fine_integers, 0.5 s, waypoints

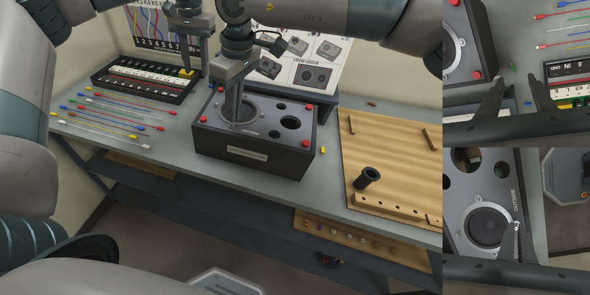R 521 139 971, -1 0 -100, -95 30 1, 8. L 686 321 979, 0 0 -100, 0 100 0, 50. Base. Camera 129 29 1321, 60 22 -77, 34 -94 0
52056,13894,97078,18505,-25350,-88,772,68555,32092,97934,39,31414,-49,5032,0,0,0

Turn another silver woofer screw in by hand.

52161,13992,96387,18500,-25353,-86,32,68570,31970,97973,42,31414,-51,5032,-10,-20,0
